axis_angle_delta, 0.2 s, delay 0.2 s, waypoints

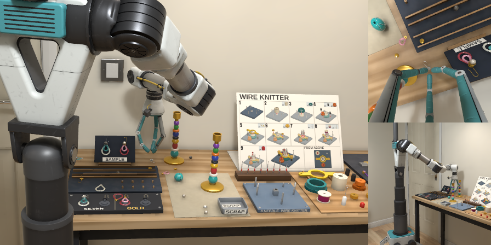R 645 -138 48, -1 1 -100, 58 81 0, 11, tips 0 -12 199, 10 6 199, -10 6 199. Base. Camera -911 -409 720, 94 9 -33, 12 -99 7

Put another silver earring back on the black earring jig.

position: 0.2 -0.1 -0.9; rotation: -0.09 -0.41 -0.91 0.5; thumb: 0.0 -0.1 0.0; index: 0.0 0.0 0.0; middle: 0.0 0.0 0.0
base: 0.0 0.0 0.1
